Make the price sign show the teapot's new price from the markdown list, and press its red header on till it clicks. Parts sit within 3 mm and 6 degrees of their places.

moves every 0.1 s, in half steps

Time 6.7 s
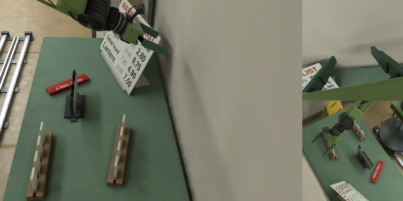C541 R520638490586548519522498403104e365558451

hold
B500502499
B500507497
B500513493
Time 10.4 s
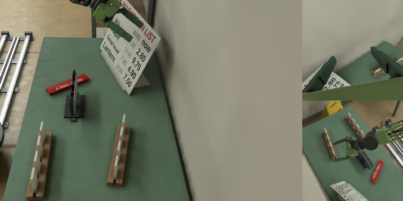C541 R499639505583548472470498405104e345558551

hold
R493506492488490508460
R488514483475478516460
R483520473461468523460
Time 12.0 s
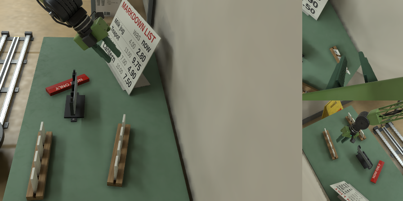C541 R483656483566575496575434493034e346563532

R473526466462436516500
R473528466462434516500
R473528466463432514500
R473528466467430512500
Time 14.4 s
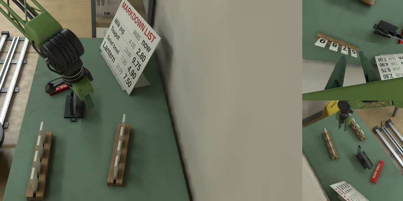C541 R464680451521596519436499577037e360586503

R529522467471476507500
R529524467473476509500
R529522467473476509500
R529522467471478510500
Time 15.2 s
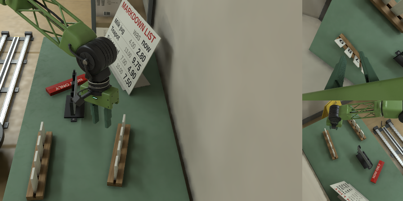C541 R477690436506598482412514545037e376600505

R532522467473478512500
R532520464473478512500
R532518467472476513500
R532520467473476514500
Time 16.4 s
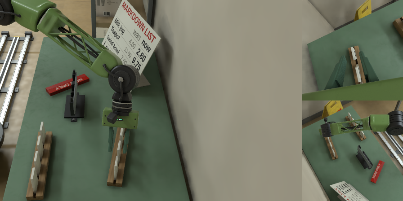C541 R489706422496585447400500507037e393620506

R500526497500500500487
R499548492
R498554486
R497540485
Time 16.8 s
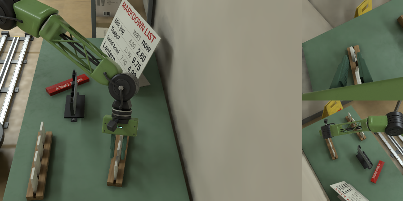C541 R489714421496585447400500507024e394624505

R498520490
hold
R502500501
R502500501500500500476
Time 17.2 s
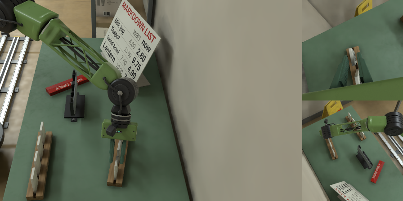C541 R489717419496585447400500507024e394626504

R500502500
hold
hold
R500496500
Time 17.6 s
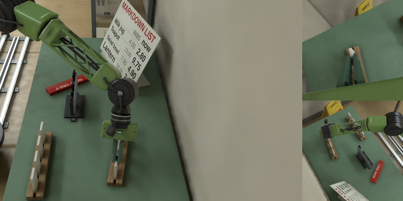C541 R489717419496585447400500507007e394626504

R500476500
R500450500
R499422502
R498404506
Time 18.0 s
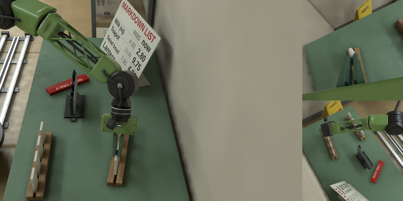C541 R489707419496585447400500506007e393622504

R490398522
R480406538500498500500
R471422559500496500500
R460444576500496500500
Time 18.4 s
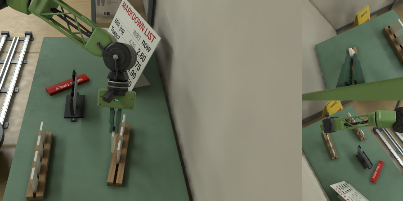C541 R485687428498585447400500505007e386607511

R456468587500496500500
R452484595502496501500
R451496596502496501500
R451500596502496501500
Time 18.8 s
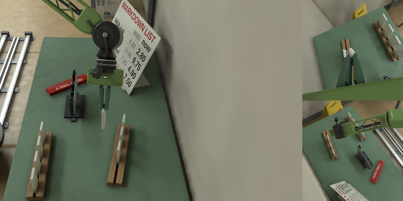C541 R475683448500585447400500501007e375589524

R451500596502496501500
R452500595502496501500
R451498596502496501500
R451500596502494501500
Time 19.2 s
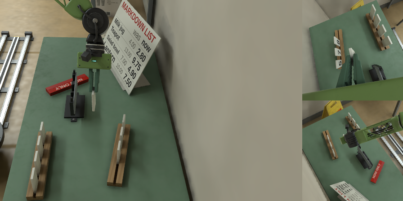C541 R464683469501585447400500498007e366576537

R451500596
R452500595500496500500
R452500595500496500500
R451500596502494501500
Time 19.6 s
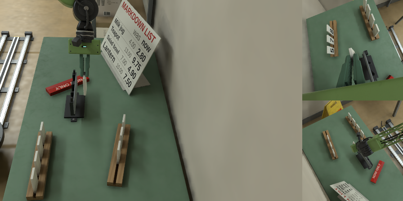C541 R453683490504584446400501494007e357566549

R452500598
R452500595502496501500
R453500593502496501500
R456502587502496501500
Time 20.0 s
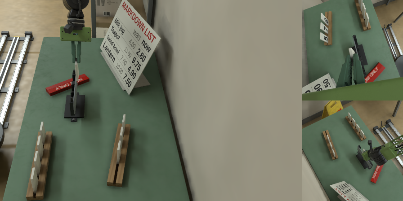C541 R442683511505585447400500490007e348559560

R470516563
R482526535500498500500
R493522515
hold
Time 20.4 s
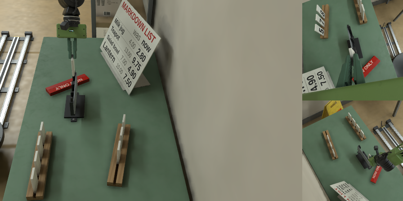C541 R437687520506584447401500488007e346557564

hold
hold
R501518498
R501536498
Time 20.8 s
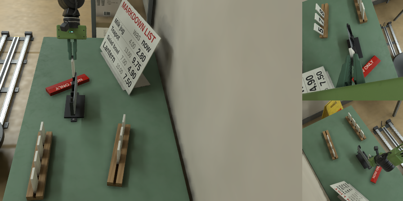C541 R438689520506585447401500488007e347558564

R501542498
R498538499
R500550500
R500564500
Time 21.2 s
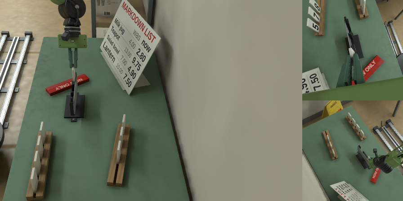C541 R437700520506585447401500488007e353562563

R500560500
R500546500
R500524500
hold
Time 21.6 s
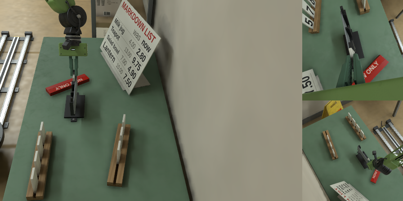C541 R437708520506585447401500488007e359566563

hold
R500502500502500501523
R499500502
R500496503
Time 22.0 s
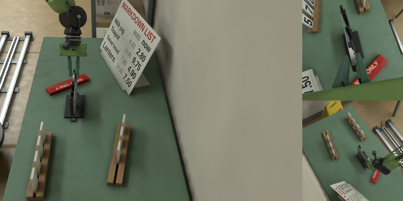C541 R437708520506585448401500488025e359566563

R502488501
R508464493498502496500
R516440480498502493506
R535446456498504493500
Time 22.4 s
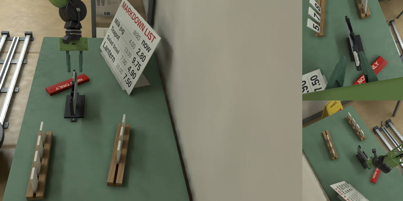C541 R440698517508584447401503490036e355563562

R555470431497508497500
R567490420497510500500
R566496417499508502500
R568502416499508502500
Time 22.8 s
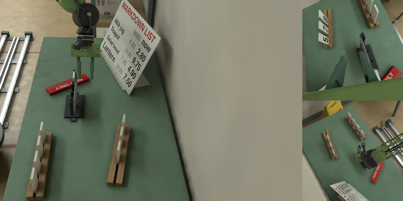C541 R454696500504584445400502496036e362569554

R569504417497508500500
R569502417498506499500
R569502417498506499500
R569504417498506499500
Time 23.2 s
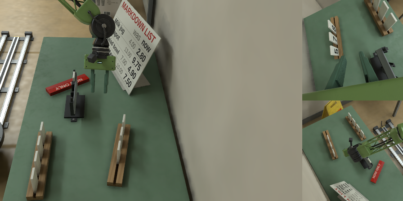C541 R469697482500583445400502502036e373580544

R571504418498504499500
R569502417500504497500
R568506419500504497500
R566516424501504498500
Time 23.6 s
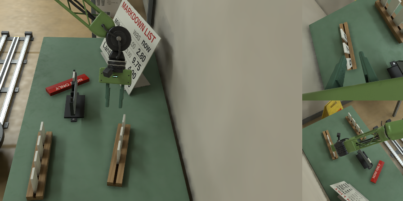C541 R484698464499584446400503506036e384594533

R559526432
R538542456502500501500
R515544481502500504500
R504528495
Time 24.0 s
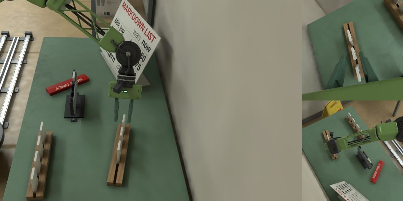C541 R491706456497585447400500507036e392607526

hold
R499500502500500500500
hold
R500506500500500500488
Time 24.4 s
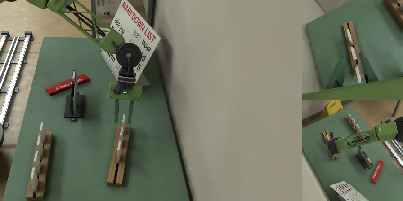C541 R491707456497585447400500507035e393608526

R500522497
R499544492
R500550487
R498540486
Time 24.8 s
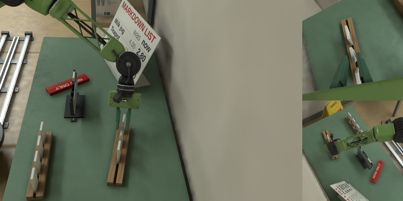C541 R491715454497585447400500507024e395612524

R499522492
R500508497
hold
R500500500500500500476
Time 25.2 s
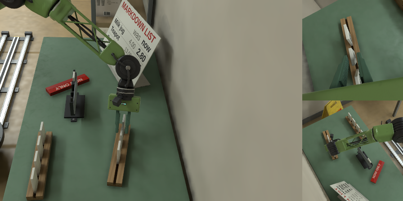C541 R491717453497585447400500507024e395613523

hold
hold
hold
hold
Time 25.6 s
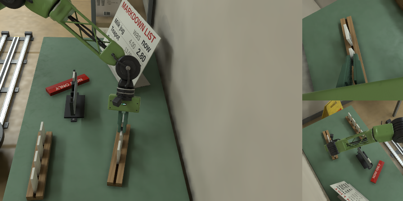C541 R491717453497585447400500507007e395613523

hold
R500496500
R500476500
R500452500
R499426502
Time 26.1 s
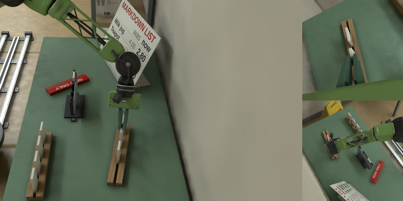C541 R491712453497585447400500507007e394611524

R496412505
R486404514500498500500
R476406524
R459422539499496502500
